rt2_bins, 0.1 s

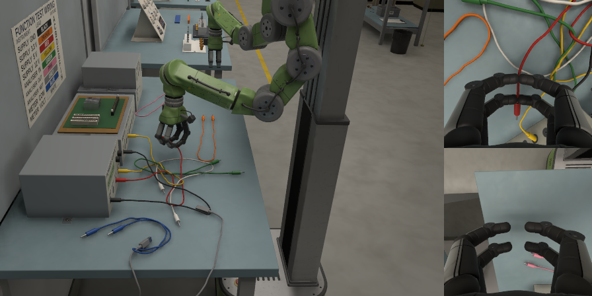R 250 -545 94, 0 0 -100, -1 100 0, 20, tips 18 -18 131, 18 18 130, -18 18 130, -18 -18 130. L 413 128 46, 3 5 -100, 70 72 5, 0, tips 18 7 131, 18 -6 132, -18 -8 128, -18 7 128. Base. Camera 354 1445 781, -7 -87 -49, -100 5 5

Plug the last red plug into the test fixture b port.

0 128 128 128 128 128 128 214 128 128 128 128 128 128 128 128 128 128 128 128 134 127 128 130 127 156 255 128 128 128 128 128 128 128 128 128 128 128 128 128 128 128
